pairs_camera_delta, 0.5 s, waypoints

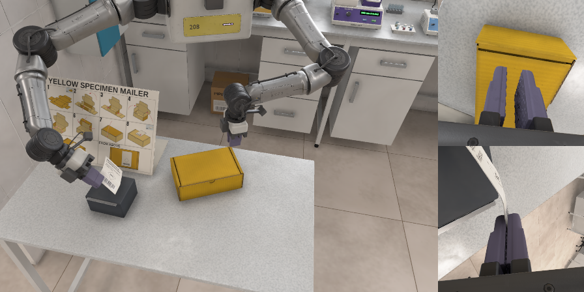R -355 101 1011, 68 60 42, 72 -43 -55, 0. L 51 -19 1174, -3 73 69, 28 66 -69, 13. Base. Camera 1758, 2 -73 -69

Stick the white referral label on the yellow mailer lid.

R: position x=+185 y=-35 z=+40 rotation rx=+0.5 ry=-11.4 rz=-10.9 | L: position x=+1 y=+0 z=+0 rotation rx=+0.0 ry=+0.0 rz=+0.0 | base forward=+0 left=+0 turn_left=+0.0
